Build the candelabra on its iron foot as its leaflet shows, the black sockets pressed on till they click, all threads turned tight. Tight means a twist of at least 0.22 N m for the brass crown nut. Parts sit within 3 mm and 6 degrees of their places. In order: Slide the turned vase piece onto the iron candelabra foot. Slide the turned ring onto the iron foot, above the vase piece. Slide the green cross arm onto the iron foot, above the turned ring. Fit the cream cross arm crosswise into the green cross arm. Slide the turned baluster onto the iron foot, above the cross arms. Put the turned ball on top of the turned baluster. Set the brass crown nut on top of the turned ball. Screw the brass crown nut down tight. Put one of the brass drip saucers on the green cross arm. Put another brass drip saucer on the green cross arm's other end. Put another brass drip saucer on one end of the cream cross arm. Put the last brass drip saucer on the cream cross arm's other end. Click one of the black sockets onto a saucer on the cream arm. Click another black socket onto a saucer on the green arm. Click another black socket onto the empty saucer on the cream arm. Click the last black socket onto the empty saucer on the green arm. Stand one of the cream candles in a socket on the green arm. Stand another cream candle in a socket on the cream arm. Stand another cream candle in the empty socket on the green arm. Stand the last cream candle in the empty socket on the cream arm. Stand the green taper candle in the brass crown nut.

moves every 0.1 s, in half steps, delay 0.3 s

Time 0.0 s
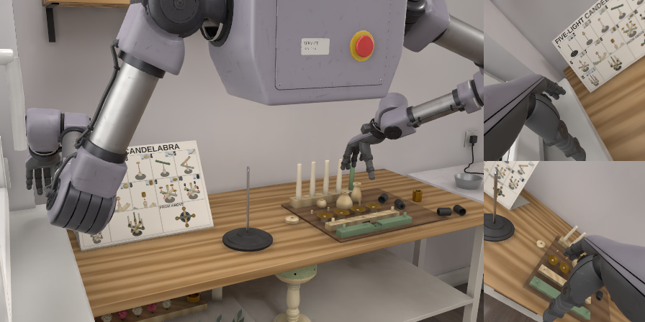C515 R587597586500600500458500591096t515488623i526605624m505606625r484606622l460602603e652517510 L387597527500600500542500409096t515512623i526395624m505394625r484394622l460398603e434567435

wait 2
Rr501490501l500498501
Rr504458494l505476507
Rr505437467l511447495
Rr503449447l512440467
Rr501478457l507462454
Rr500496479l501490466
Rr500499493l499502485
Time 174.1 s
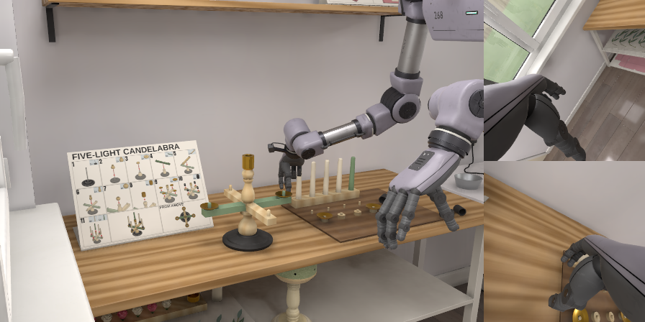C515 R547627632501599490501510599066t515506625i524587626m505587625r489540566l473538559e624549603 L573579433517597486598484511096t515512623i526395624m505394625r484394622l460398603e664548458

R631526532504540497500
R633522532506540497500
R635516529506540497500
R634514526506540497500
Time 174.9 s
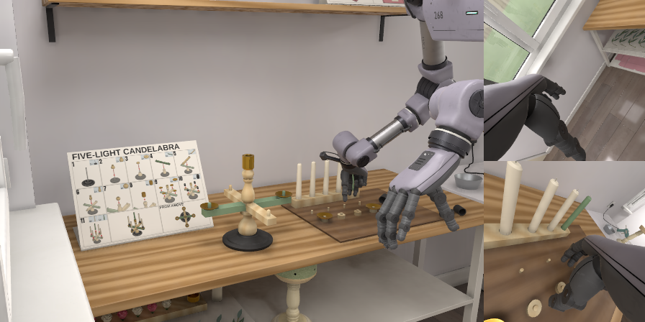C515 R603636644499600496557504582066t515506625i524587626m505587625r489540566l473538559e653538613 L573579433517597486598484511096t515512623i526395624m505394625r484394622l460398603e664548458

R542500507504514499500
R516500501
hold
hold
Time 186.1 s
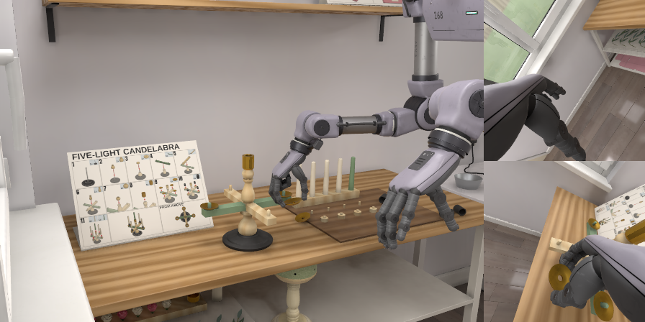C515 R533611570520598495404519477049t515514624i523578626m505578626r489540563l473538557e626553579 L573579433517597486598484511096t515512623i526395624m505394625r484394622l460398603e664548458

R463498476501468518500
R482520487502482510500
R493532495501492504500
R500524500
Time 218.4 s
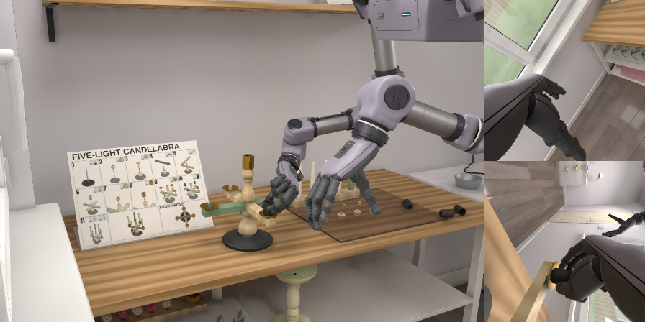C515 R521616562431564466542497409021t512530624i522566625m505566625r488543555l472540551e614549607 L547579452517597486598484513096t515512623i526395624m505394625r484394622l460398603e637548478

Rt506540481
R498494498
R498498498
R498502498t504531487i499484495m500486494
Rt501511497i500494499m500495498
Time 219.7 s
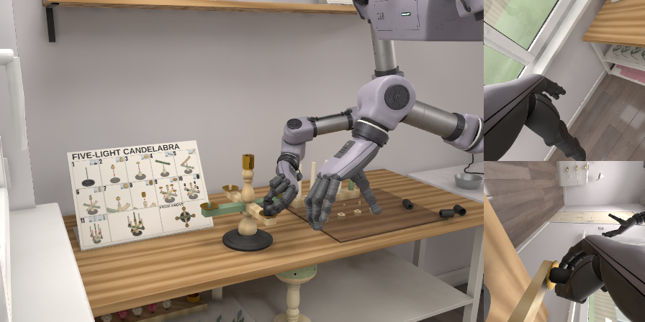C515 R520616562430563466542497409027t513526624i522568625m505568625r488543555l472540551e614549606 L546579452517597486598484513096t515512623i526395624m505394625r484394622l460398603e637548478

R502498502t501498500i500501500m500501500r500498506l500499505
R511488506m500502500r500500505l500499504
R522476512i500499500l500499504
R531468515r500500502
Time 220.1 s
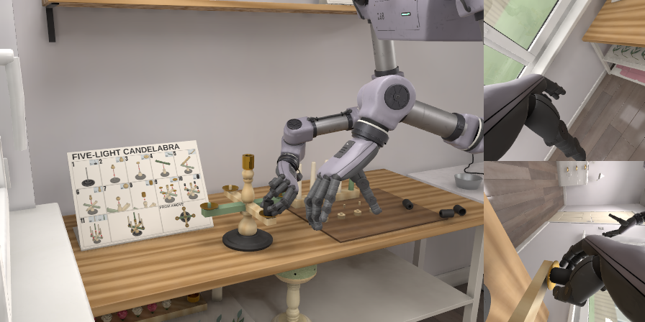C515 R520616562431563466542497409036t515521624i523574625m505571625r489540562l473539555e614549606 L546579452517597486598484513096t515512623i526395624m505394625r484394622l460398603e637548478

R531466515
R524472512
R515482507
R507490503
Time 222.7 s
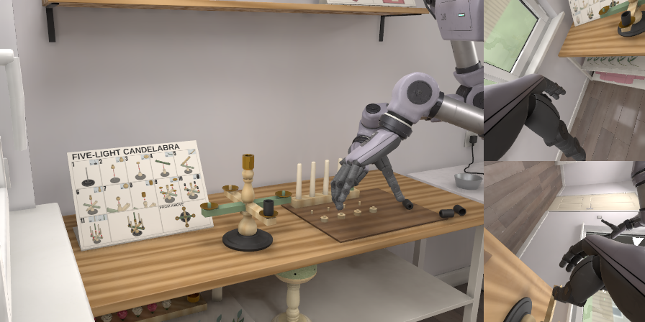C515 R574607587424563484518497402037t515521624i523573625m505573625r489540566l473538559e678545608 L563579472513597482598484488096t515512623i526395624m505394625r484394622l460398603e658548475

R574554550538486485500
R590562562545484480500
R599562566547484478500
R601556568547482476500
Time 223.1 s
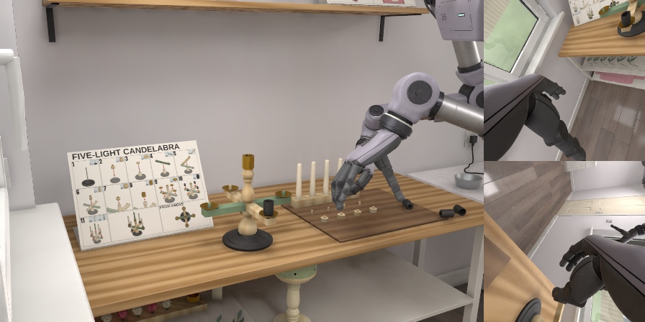C515 R583614594429570491524512404042t514518624i523575625m505576625r489540566l473538559e682544608 L563579472513597482598484488096t515512623i526395624m505394625r484394622l460398603e658548475

R605550569546480474500
R607544569546480474500
R609540568546478472500
R609532566544478470500
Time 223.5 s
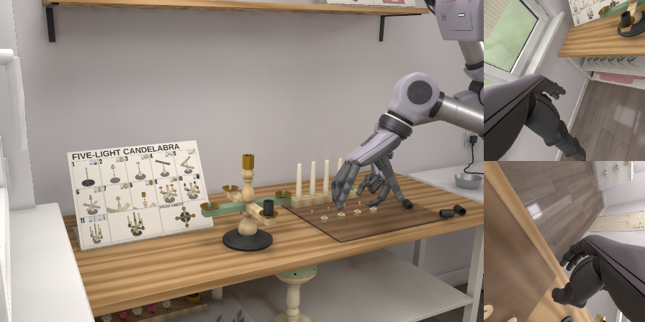C515 R605627609442581507541537417043t514518624i523576625m505576625r489540566l473538559e689540607 L563579472513597482598484488096t515512623i526395624m505394625r484394622l460398603e658548475

R613526568543476468500
R615520567543474466500
R617514565543472464500
R621508564540468463500
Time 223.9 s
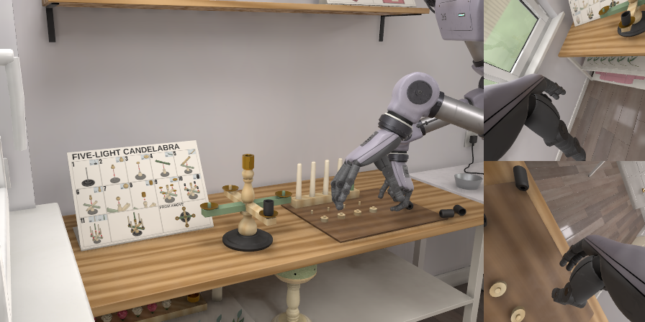C515 R630634624457587525563549440043t514518624i523576625m505576625r489540566l473538559e695535605 L563579472513597482598484488096t515512623i526395624m505394625r484394622l460398603e658548475

R619504557536466459500
R625502552535466455500
R628502539530470452500
R632502526524472451500
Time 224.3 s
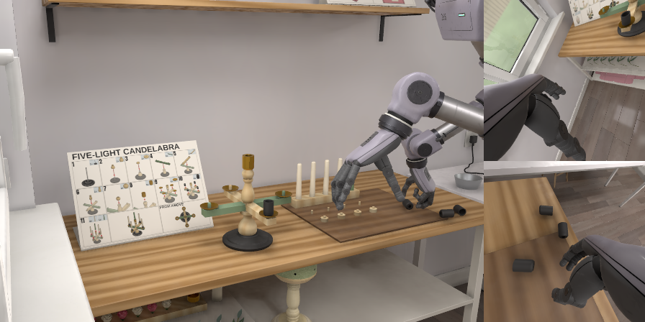C515 R655636638472587541586542471043t514518624i523576625m505576625r489540566l473538559e700532602 L563579472513597482598484488096t515512623i526395624m505394625r484394622l460398603e658548475

R624506515515476457500
R613510509510480462500
R586514505506484475500
R559518500502490486500
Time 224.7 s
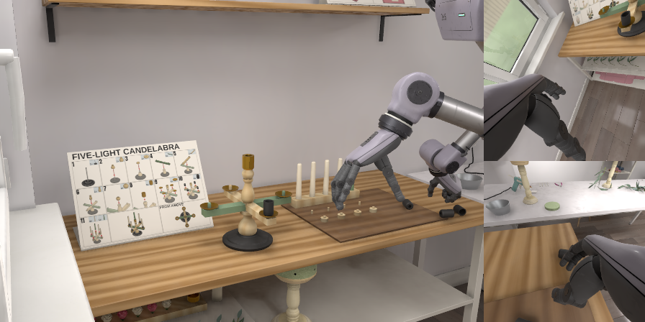C515 R683637645491585552599513496043t514518624i523576625m505576625r489540566l473538559e702530600 L563579472513597482598484488096t515512623i526395624m505394625r484394622l460398603e658548475

R530512499499496494500
R508504499
hold
hold
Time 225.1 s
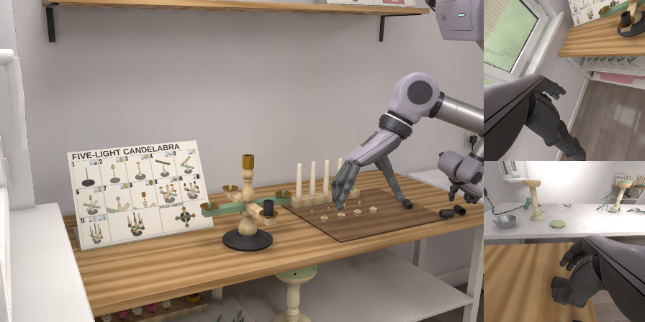C515 R697640646497585553600501504043t514518624i523576625m505576625r489540566l473538559e702530599 L563579472513597482598484488096t515512623i526395624m505394625r484394622l460398603e658548475

hold
hold
R498500500
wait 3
R500516500500498498500
R500530500500496498500
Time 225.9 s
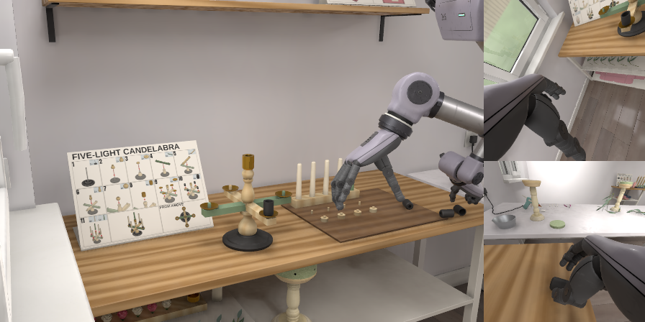C515 R697640645497585553600500504043t514518624i523576625m505576625r489540566l473538559e702530599 L563579472513597482598484488096t515512623i526395624m505394625r484394622l460398603e658548475

R500536500
R502534500
R500530500
R500522498
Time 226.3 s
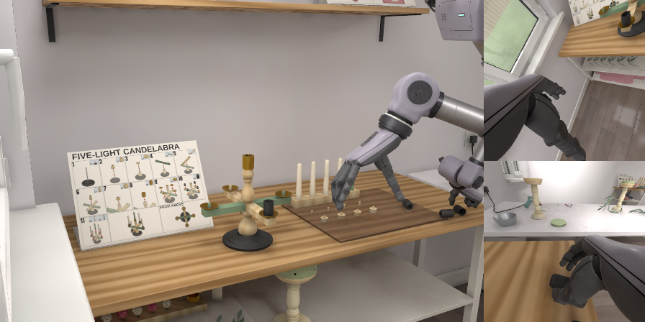C515 R697645646497585553600500506043t514518624i523576625m505576625r489540566l473538559e698533600 L563579472513597482598484488096t515512623i526395624m505394625r484394622l460398603e658548475

R500512500
hold
hold
Rt501502500i500498500m500499500
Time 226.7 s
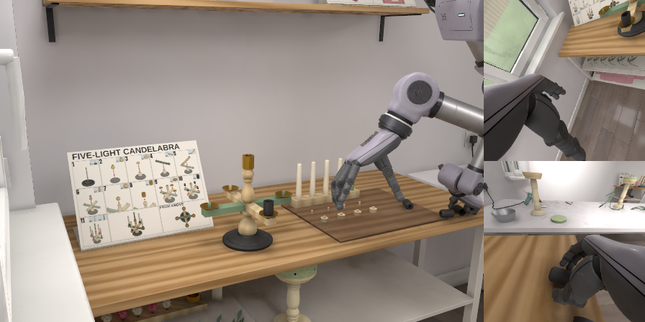C515 R697650646497585553600499506043t514518624i523576625m505575625r489540566l473538559e694537600 L563579472513597482598484488096t515512623i526395624m505394625r484394622l460398603e658548475

Rt501505500i500495500m500496500
Rt500509500i499492500m500492500
Rt500511501i499490500m500489501
Rt500510501i499489500m500489501
Rt500507500i500497500m500490500
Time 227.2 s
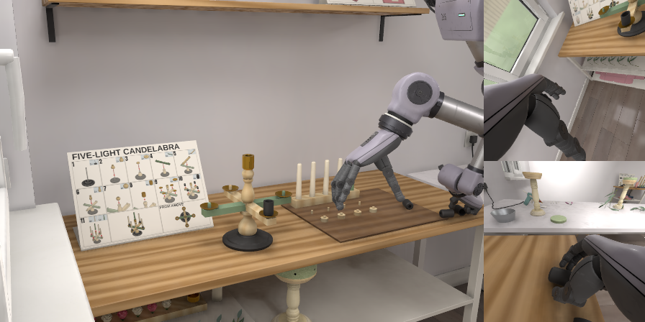C515 R697650646498585553600499506034t515522624i523571625m505572625r489540566l473538559e694537600 L563579472513597482598484488096t515512623i526395624m505394625r484394622l460398603e658548475

Rt502514495i499493497m500496497r500500499l500500499
Rt504530488i499486495m500490494r500500497l500500497
Rt505540480i498480492m500484491
Rt504537482i498479492m500483492r500500497
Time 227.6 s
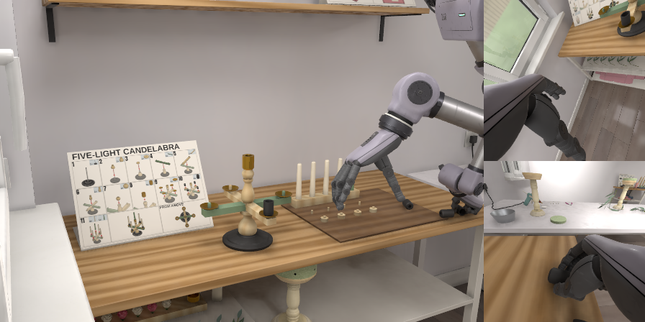C515 R697649646498585552600499506024t515527625i522566626m505565626r489540566l473538559e694537600 L563579472513597482598484488096t515512623i526395624m505394625r484394622l460398603e658548475

Rt505537482i498476491m500480491r500500497l500500498
Rl500500498
Rr500500497l500500498
R500498500l500501498
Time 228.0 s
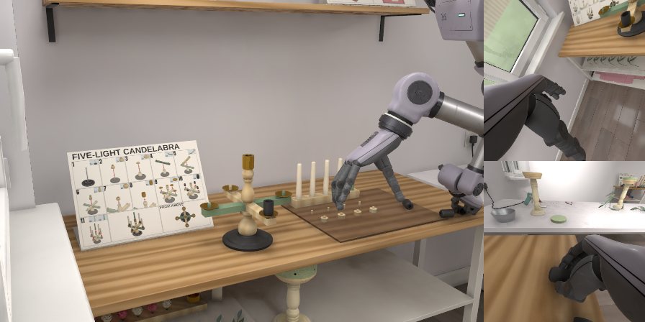C515 R697650646498585553600499506021t514530624i522566625m505566625r489540561l473538556e694537600 L563579472513597482598484488096t515512623i526395624m505394625r484394622l460398603e658548475

R500478500r500501497l500501498
R498456500t505534484i498478492m500482492l500501498
R490450500502504502500t504527489i499482494m500486494r500501498l500501498
R469458497503508508500t505530487i498480493m500484493r500501498
R437476497502516514500t505534485i498478493m500482493l500501499
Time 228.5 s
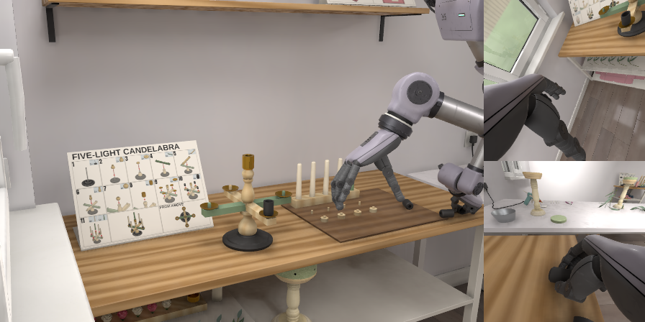C515 R697647646497585552600500506021t514530624i522566625m505566625r488541558l473539553e698534600 L563579472513597482598484488096t515512623i526395624m505394625r484394622l460398603e658548475

R408486496503522520500i498479493m500483493r500501499l500501499
R381492492501524528500r500501499
R376494485498526533500t506538482i498477491m500481491r500501500
R375498479494526536500t505532487i498480493m500484493r500501500
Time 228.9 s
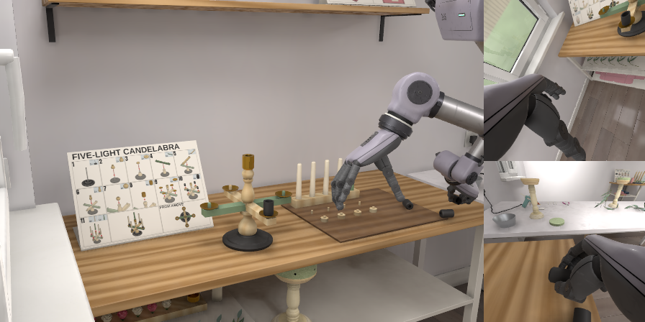C515 R687639645496584554600507497021t514530624i522566626m505565625r488542556l472540551e699532599 L563579472513597482598484488096t515512623i526395624m505394625r484394622l460398603e658548475

R374500475490526536500t504527490i499482494m500486494
R373500471484526539500
R375500469481526540500t504529489
R375498469479524540500t505533486i498480493m500484493
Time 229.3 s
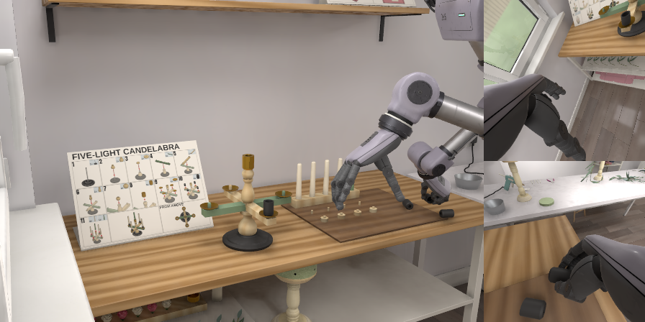C515 R660638641486583554593530478021t515530624i522566626m505565625r488543556l472540551e693537599 L563579472513597482598484488096t515512623i526395624m505394625r484394622l460398603e658548475

R375494471479522540500t505537483i498478492m500482492
R375490471476520539500t506538482i498477491m500481491
R379486468474520537500
R378482466472520537500
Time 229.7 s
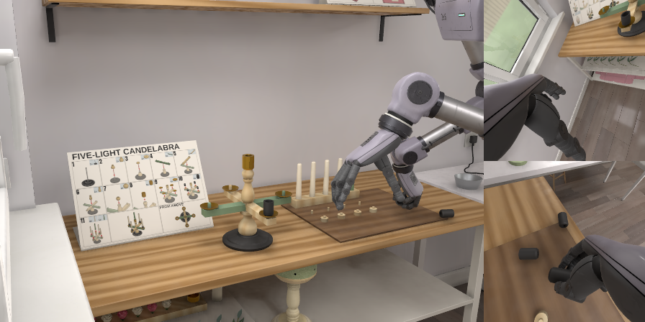C515 R633638634471584546575550456021t515529624i522566626m505565625r488543556l472540551e686541600 L563579472513597482598484488096t515512623i526395624m505394625r484394622l460398603e658548475

R380478466472520537500
R380472464472518535500
R380466462470518536500
R382462464467518534500
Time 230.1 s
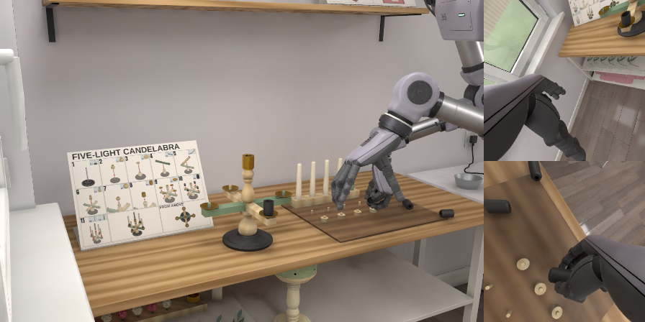C515 R606634627454581536551557436021t514529624i522566626m505565625r488543556l472540551e679545602 L563579472513597482598484488096t515512623i526395624m505394625r484394622l460398603e658548475

R388460464465516532500
R386454463465516532500
R390448462463518531500
R392444462460518529500
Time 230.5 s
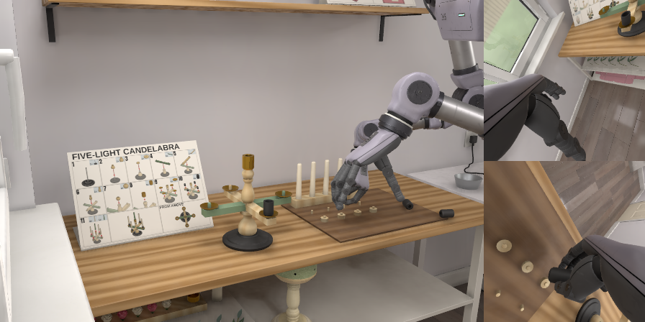C515 R580627619439575526527551418021t515529624i522566626m505565625r488543556l472540551e670548605 L563579472513597482598484488096t515512623i526395624m505394625r484394622l460398603e658548475

R392440462460516529500
R400444462460516525500
R411448467459516521500
R433464475466514516500
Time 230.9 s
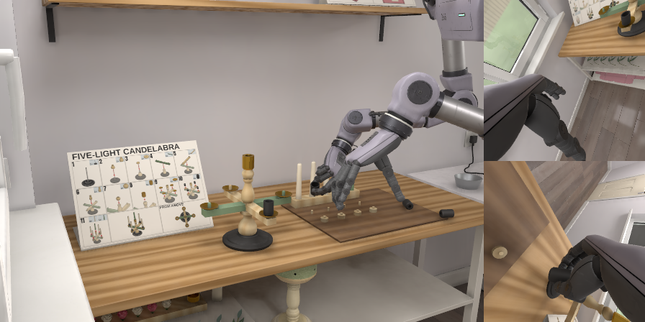C515 R556615610426566516506530405021t515529624i522566626m505565625r488543556l472540551e661551608 L563579472513597482598484488096t515512623i526395624m505394625r484394622l460398603e658548475

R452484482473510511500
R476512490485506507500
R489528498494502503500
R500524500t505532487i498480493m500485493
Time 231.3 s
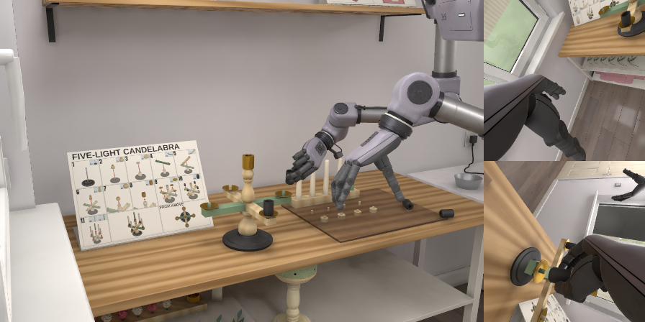C515 R538605603419558508493504400021t515529624i522566626m505565625r488543556l472540551e652552609 L563579472513597482598484488096t515512623i526395624m505394625r484394622l460398603e658548475

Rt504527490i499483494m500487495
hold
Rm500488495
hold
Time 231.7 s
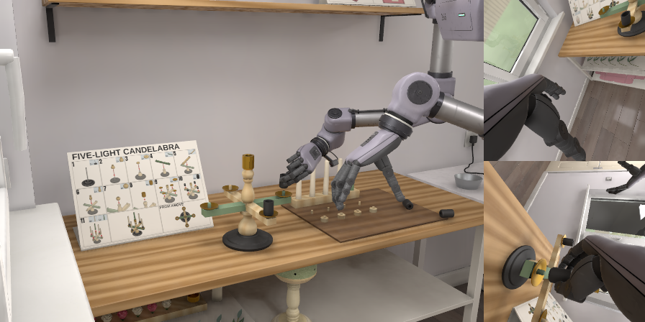C515 R536609602418557507491499400020t515529624i522566626m505564624r488543556l472540551e650552610 L563579472513597482598484488096t515512623i526395624m505394625r484394622l460398603e658548475

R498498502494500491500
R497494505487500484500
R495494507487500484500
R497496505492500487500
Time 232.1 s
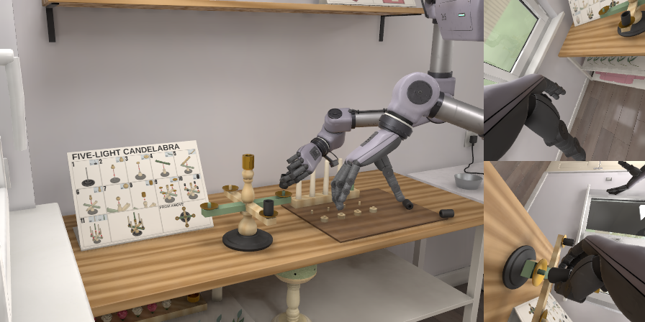C515 R536609602418558507491499400021t515529624i522565625m505564625r488543556l472540551e650552610 L563579472513597482598484488096t515512623i526395624m505394625r484394622l460398603e658548475

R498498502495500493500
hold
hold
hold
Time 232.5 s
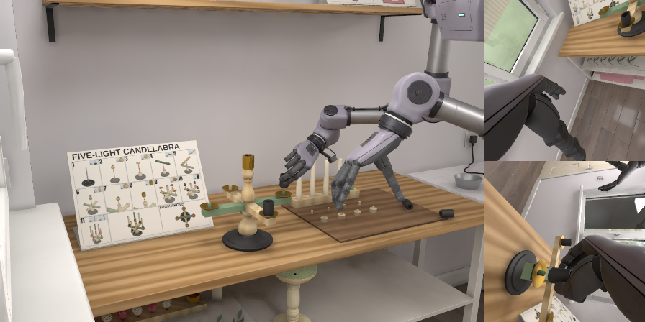C515 R535608603425566502491492401021t514529624i522565625m505564625r488543556l472540551e647552613 L563579472513597482598484488096t515512623i526395624m505394625r484394622l460398603e658548475

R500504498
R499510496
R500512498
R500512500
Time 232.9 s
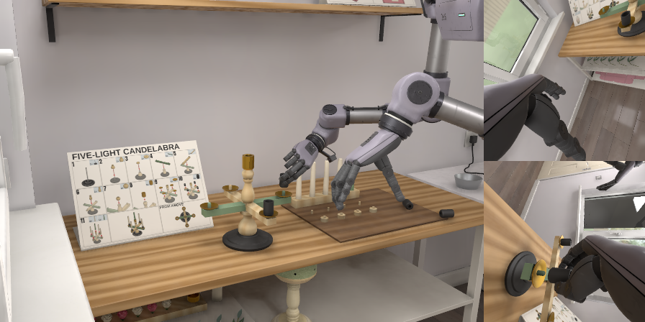C515 R535608603425566501491492401021t515529624i522565625m505564625r488543556l472540551e647552613 L563579472513597482598484488096t515512623i526395624m505394625r484394622l460398603e658548475

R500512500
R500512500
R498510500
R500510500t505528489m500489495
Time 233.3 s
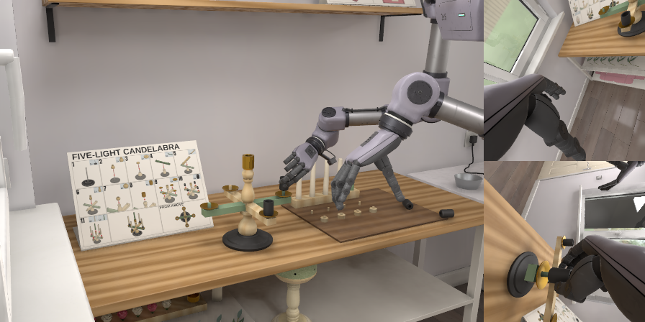C515 R536611603425567501491491401021t515529624i522565625m505564625r488543556l472540551e646552613 L563579472513597482598484488096t515512623i526395624m505394625r484394622l460398603e658548475

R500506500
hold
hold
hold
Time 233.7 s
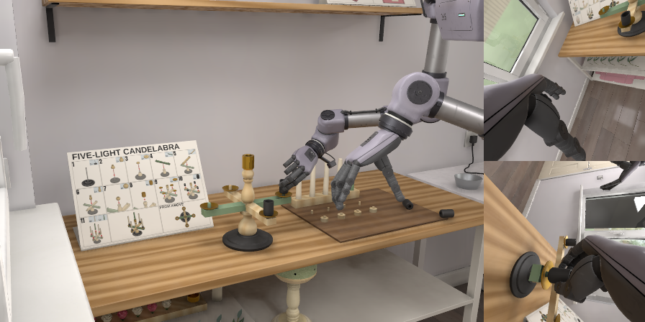C515 R535613603425566501491491401021t515529624i522565625m505564624r488543556l472540551e646552613 L563579472513597482598484488096t515512623i526395624m505394625r484394622l460398603e658548475

hold
R500504500
R500510500
R502516500
R504518499
R508518501t504530488i499482493m500488495
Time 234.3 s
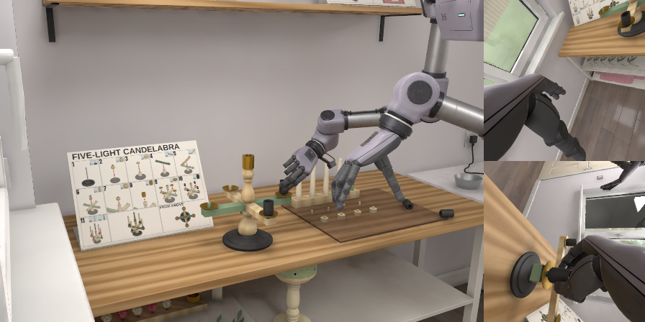C515 R535614603425566501491492401021t515529624i522565625m505564624r488543556l472540551e645552613 L563579472513597482598484488096t515512623i526395624m505394625r484394622l460398603e658548475

R510522500t506533486i498480493m500485494
R511526502t508536484i498478492m500483493
R513528502t508538482m500482492
R513526502
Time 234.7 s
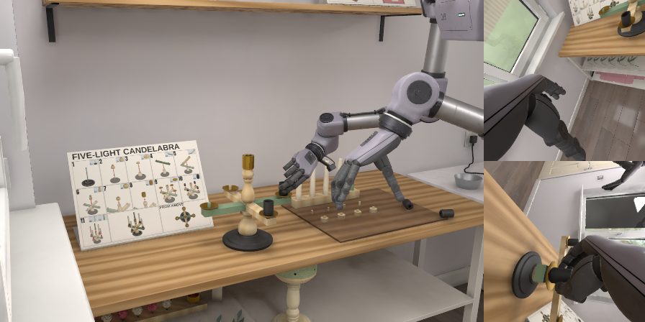C515 R535615603425566501491491401020t512530624i522565625m505565625r488543556l472540551e645552613 L563579472513597482598484488096t515512623i526395624m505394625r484394622l460398603e658548475

Rt508538482
hold
hold
R508514501
